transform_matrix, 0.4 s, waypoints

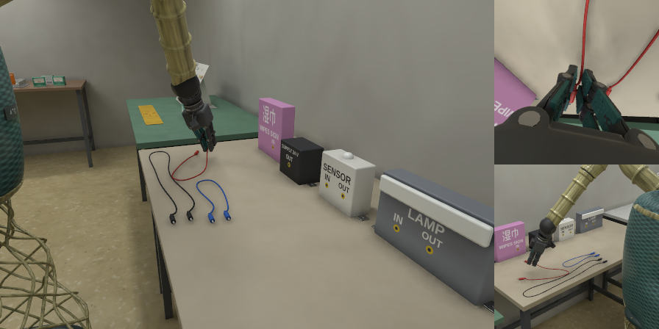R 677 263 66, 31 26 -91, -83 54 -13, 11. Base. Camera 557 -850 400, 21 91 -35, 97 -22 0
matrix: -0.455 -0.834 0.312 0.677 -0.804 0.536 0.258 0.263 -0.383 -0.133 -0.914 0.066; gripper: 0.011
base: 0.000 0.000 0.000

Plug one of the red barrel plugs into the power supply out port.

matrix: -0.724 -0.548 0.419 0.693 -0.483 0.836 0.260 0.166 -0.492 -0.014 -0.870 0.082; gripper: 0.000
base: 0.000 0.000 -0.001
